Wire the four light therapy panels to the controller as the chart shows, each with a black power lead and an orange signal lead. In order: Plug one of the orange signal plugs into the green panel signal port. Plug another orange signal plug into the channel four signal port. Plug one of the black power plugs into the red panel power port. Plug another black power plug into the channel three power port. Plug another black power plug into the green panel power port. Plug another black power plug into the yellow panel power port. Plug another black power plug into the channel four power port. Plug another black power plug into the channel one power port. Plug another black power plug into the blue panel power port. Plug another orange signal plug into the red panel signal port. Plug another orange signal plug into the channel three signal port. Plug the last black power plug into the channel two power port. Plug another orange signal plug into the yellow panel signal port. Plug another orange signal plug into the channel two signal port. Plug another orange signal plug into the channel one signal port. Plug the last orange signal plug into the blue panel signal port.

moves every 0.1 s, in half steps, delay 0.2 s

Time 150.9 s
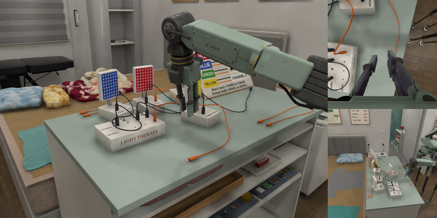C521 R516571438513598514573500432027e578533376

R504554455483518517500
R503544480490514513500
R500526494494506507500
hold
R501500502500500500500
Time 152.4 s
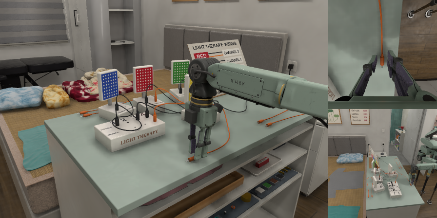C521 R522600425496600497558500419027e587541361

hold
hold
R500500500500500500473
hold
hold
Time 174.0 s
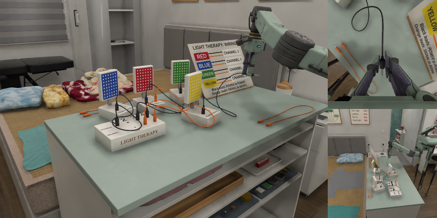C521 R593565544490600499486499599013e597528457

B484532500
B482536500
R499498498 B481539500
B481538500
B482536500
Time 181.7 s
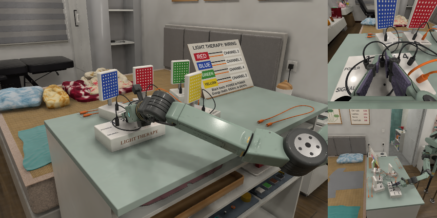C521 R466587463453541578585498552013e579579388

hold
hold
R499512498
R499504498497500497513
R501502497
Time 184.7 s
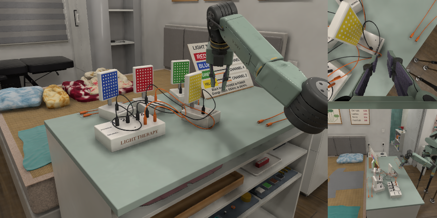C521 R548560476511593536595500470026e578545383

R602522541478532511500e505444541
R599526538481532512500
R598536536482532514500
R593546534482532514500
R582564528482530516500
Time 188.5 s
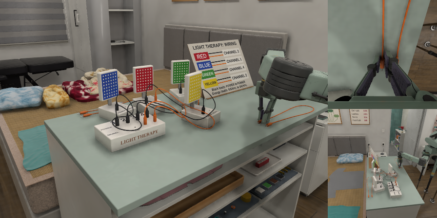C521 R599602497496600496564500423011e575540413

hold
R500478500502496499500
R498454501503492497500
R498432501506484493500
R499426503509478490500
R495428504512472487500
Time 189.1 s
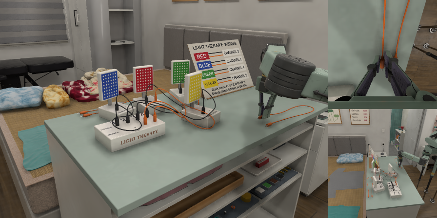C521 R598596497497600498567500426011e576538412

R495436504514468486500
R494440507516466487500
R490438508517466489500
R488438507517466489500
R483440507518466491500
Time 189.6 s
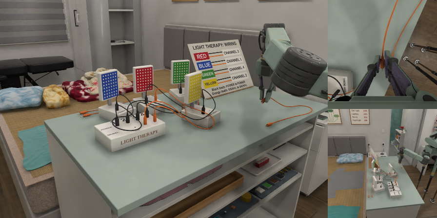C521 R597578499507599512585500447011e577533405

R479442506518468491500
R475444508519468493500
R469446508519466495500
R461450509519466495500
R453456506520466496500
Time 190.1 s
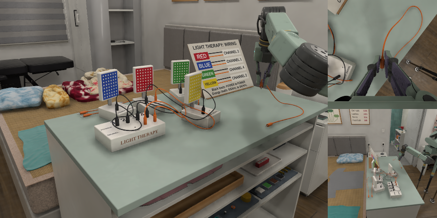C521 R592562501508595530597500475011e579530397

R448466503521468498500
R442474501520468501500
R438482501520466501500
R435492498520466501500
R434502496520466503500
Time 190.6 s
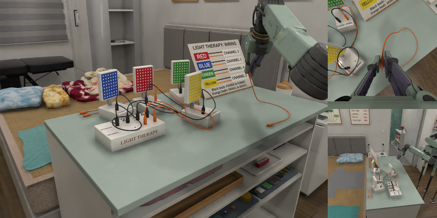C521 R578552502498588548600499506011e581529388

R435510493521466505500
R439518492520468507500
R441526491520466507500
R446532493518466508500
R448540495518468508500
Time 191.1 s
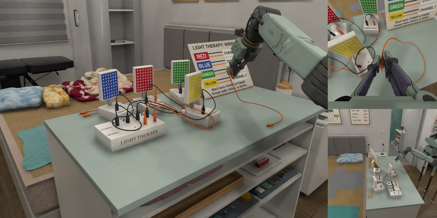C521 R561554500478577560593499536011e583533378

R451546496517468510500
R456550498517466510500e498524490
R462552502516466513500e492528501
R466554507514466514500
R470552512514468514500
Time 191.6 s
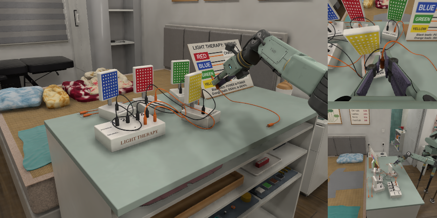C521 R548566499453564561578498562011e584537372

R478542511511474511500
R487530510508482510500
R493514505504490505500
hold
hold
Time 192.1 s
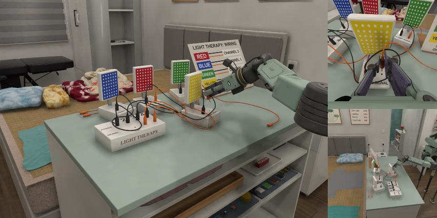C521 R542577501434553554562498578011e580546377

hold
R500524500
R502544499
R502542499
R502526499
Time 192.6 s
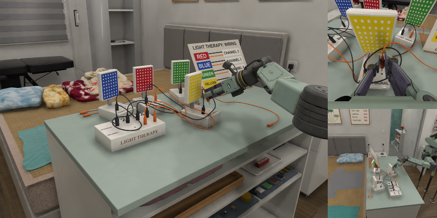C521 R542580501434553553562498579011e580548378

R500514500
R500510500
R500508500
R504506499
R507506495
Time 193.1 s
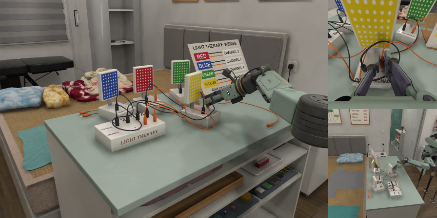C521 R542586501434553553562498579011e579553378

R512506491e503492492
R513506490
R513508489
R512510491
R510512492
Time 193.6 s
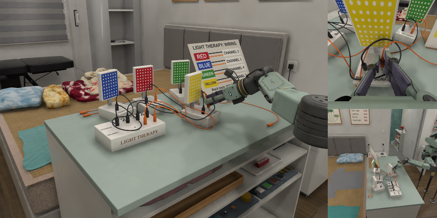C521 R543585500433551554562498579011e580553377

R508512493
R507512495
R503512497
R504516499
R504520499
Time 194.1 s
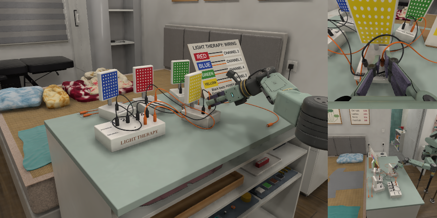C521 R545586499433552554562498579011e580553375

R504522499
R502524499
R502526499
R498520501
R496520501
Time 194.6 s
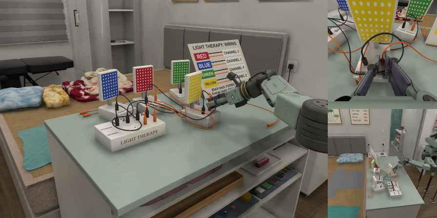C521 R545588498433551554562498579011e580555375

hold
hold
R498510501
R500504500497500497513
R500502500
hold
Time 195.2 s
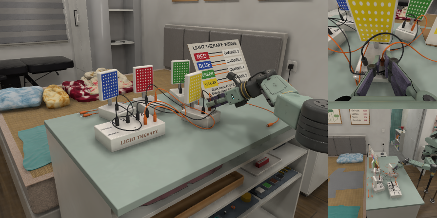C521 R545588498433552554562498579011e580555375

R500498500
hold
hold
R501498497
R515488488
R529474476e511478474
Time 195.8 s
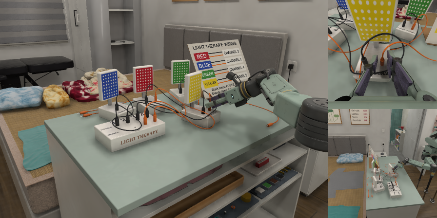C521 R545588498434553553562498579024e580554375

R542462466499506496503e521466460
R549456466496514495500e528456452
R542460477491524493500e530454456
R537466490487532490500
R533468502487534488500
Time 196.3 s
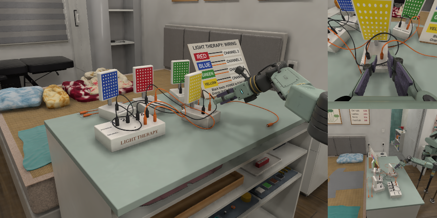C521 R553580492437554556565498576027e584548368

R532468511487536490500
R533472517487536490500
R534476521486536491500
R537480524484536491500
R537484522484534493500
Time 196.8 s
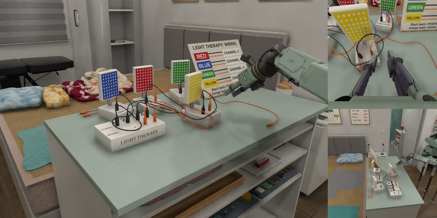C521 R563572493461566564585499553027e589537363

R538488519484534493500
R541492516483534494500
R542494514481534497500
R541496512480534499500
R542500507480534499500
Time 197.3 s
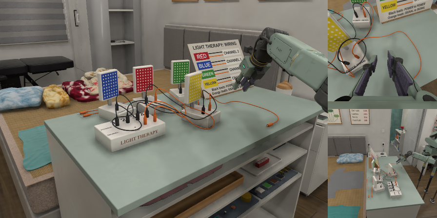C521 R573568498486577562597499524027e586535371

R542504503480532499500
R542506496480532499500
R540508493479532502500
R539510489480534504500
R538512487478532504500
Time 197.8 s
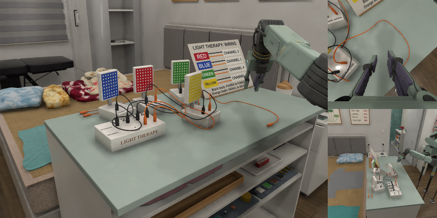C521 R584568500504587548600499494027e582533382

R533514485479532506500
R531516481480532508500
R528518478480532508500
R525520477480532508500
R522522479480530510500
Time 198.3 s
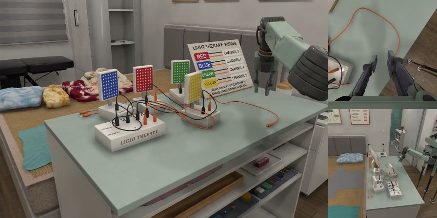C521 R593571496511595528593500464027e580530390

R519524477481532512500
R515526479482532514500
R513530480482532514500
R509532484484530515500
R504532488485530517500
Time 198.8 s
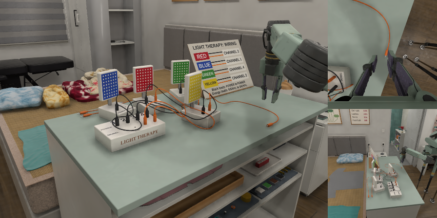C521 R599577490506599508579500438027e580528397

R503526490488524513500
R500518496493516509500
hold
R500502500498502501500
hold
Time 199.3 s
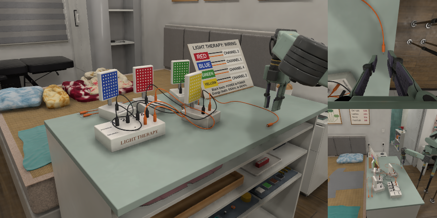C521 R600585487495600496562500422027e580526402

hold
R510528505502498499500
R521556509
R523570510501498497500
R518564508503498497500
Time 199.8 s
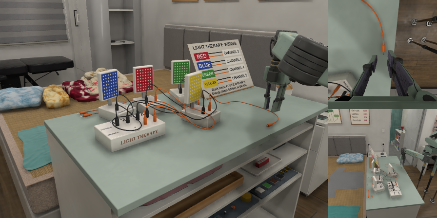C521 R601587487494600496562500421027e579527403

R510548503
R503528501
R500516500
R500508500
hold
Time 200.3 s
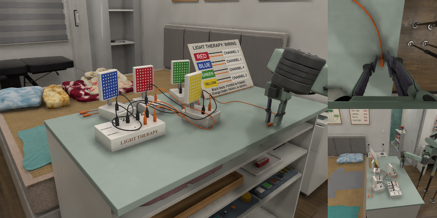C521 R605601489496600497563500422027e577533406

R500502500500500500473
hold
hold
hold
hold
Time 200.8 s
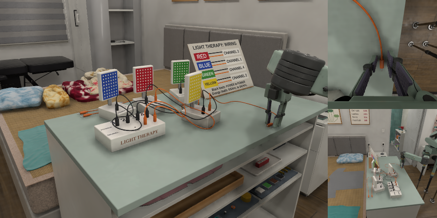C521 R605602489496600497563500422024e577534406

hold
hold
hold
hold
hold
